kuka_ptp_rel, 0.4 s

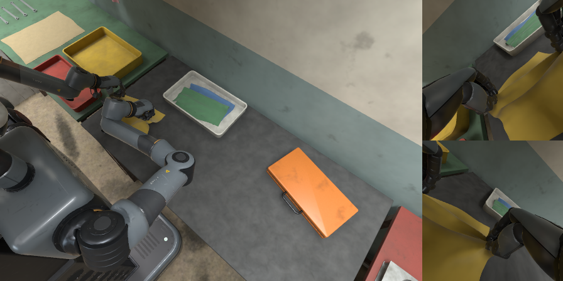R joints 65 5 -85 92 24 -92 101, 461 199 76, 4 -1 -100, 100 1 4, 0, tips 17 33 123, 23 46 123, 6 42 122, -14 43 57. L joints 9 111 -55 127 13 -20 93, 449 388 74, 1 -1 -100, -100 -1 -1, 0, tips 19 -47 119, 25 -62 125, 6 -56 123, -14 -43 57. Torso joints 660. Base. Camera 194 -430 977, 36 32 -88, 67 -74 0

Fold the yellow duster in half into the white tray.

L: PTP_REL {A1 -0.01, A2 -0.13, A3 0.03, A4 0.11, A5 -0.21, A6 -0.61, A7 -0.14}
L: GRIP(27.2)
L: SET_thumb({thumb_x -3.9, thumb_y 44.6, thumb_z 13.2})
L: SET_index({index_x 3.0, index_y -31.0, index_z 6.3})
L: SET_middle({middle_x 0.0, middle_y -30.6, middle_z 8.0})
L: SET_ring({ring_x -0.1, ring_y 1.2, ring_z 7.9})
